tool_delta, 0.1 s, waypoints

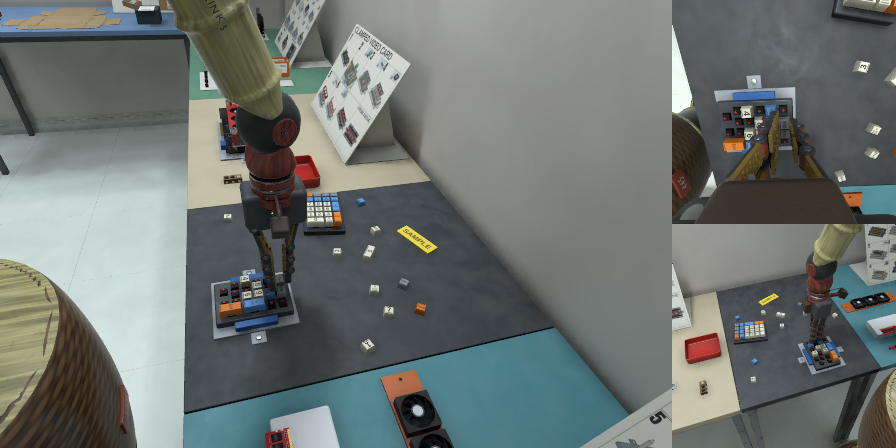R -75 495 480, 1 100 0, 96 -1 27, 14. Camera 552, 3 62 78, 100 -5 0

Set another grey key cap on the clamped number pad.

R501500500500500500509
